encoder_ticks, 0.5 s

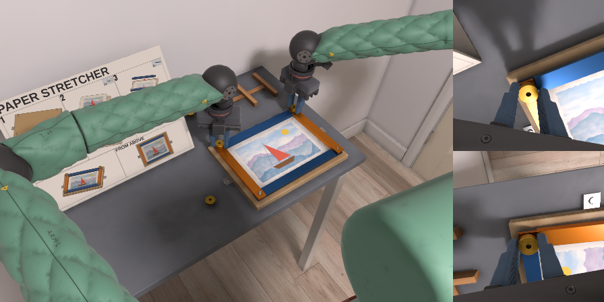R joints 111 56 -122 110 -85 72 129, 733 -339 848, 0 0 -100, -98 -19 0, 25. L joints 91 23 -96 104 -92 84 -128, 704 -70 848, 0 0 -100, -50 -87 0, 25. Torso joints 564. Base. Camera 70 242 1640, 57 -30 -76, -46 -89 1
3308,2688,658,3297,1086,2869,3512,25,3080,2307,954,3235,1006,3004,588,25,564,0,0,2048

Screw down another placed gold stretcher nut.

3308,2687,658,3297,1087,2869,3512,39,3080,2306,954,3235,1007,3005,581,37,564,0,0,2048
